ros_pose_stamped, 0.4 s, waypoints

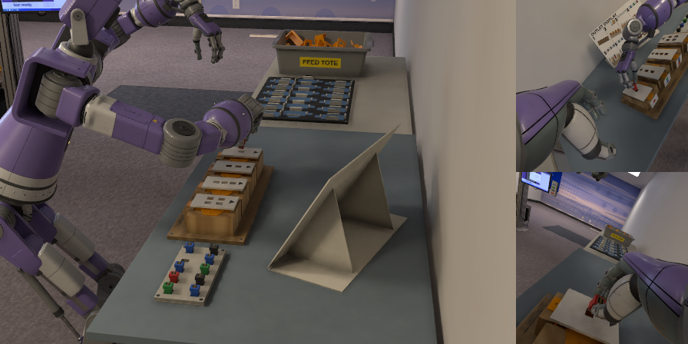R 526 126 119, -12 34 -93, 27 91 30, 12, tips 15 33 125, 23 59 126, 6 61 125, -10 42 56. L 425 358 317, 0 0 -100, -77 64 0, 48, tips 15 -15 125, 24 -78 125, 6 -79 125, -10 -40 67. Base. Camera 441 -1828 843, 6 92 -39, 100 -7 0
right_pose: {position: {x: 0.5257, y: 0.1260, z: 0.1188}, orientation: {x: -0.124, y: -0.975, z: -0.166, w: 0.084}}
right_gripper: {position: 0.0124}
right_thumb: {thumb_x: 0.0149, thumb_y: 0.0325, thumb_z: 0.1245}
right_index: {index_x: 0.0233, index_y: 0.0592, index_z: 0.1257}
right_middle: {middle_x: 0.0062, middle_y: 0.0607, middle_z: 0.1248}
right_ring: {ring_x: -0.0100, ring_y: 0.0425, ring_z: 0.0561}
left_pose: {position: {x: 0.4253, y: 0.3577, z: 0.3169}, orientation: {x: -0.423, y: 0.906, z: 0.001, w: 0.000}}
left_gripper: {position: 0.0484}
left_thumb: {thumb_x: 0.0146, thumb_y: -0.0151, thumb_z: 0.1247}
left_index: {index_x: 0.0237, index_y: -0.0784, index_z: 0.1252}
left_middle: {middle_x: 0.0062, middle_y: -0.0786, middle_z: 0.1252}
left_ring: {ring_x: -0.0100, ring_y: -0.0401, ring_z: 0.0666}
base: {forward: 0.0000, left: 0.0000, turn_left: 0.000}

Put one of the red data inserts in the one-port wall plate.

right_pose: {position: {x: 0.5260, y: 0.1252, z: 0.1127}, orientation: {x: -0.138, y: -0.976, z: -0.137, w: 0.095}}
right_gripper: {position: 0.0000}
right_thumb: {thumb_x: 0.0163, thumb_y: 0.0454, thumb_z: 0.1206}
right_index: {index_x: 0.0221, index_y: 0.0518, index_z: 0.1232}
right_middle: {middle_x: 0.0055, middle_y: 0.0553, middle_z: 0.1225}
right_ring: {ring_x: -0.0099, ring_y: 0.0417, ring_z: 0.0565}
left_pose: {position: {x: 0.4252, y: 0.3578, z: 0.3169}, orientation: {x: -0.423, y: 0.906, z: 0.000, w: 0.000}}
left_thumb: {thumb_x: 0.0145, thumb_y: -0.0152, thumb_z: 0.1247}
left_index: {index_x: 0.0238, index_y: -0.0786, index_z: 0.1252}
left_ring: {ring_x: -0.0100, ring_y: -0.0401, ring_z: 0.0667}
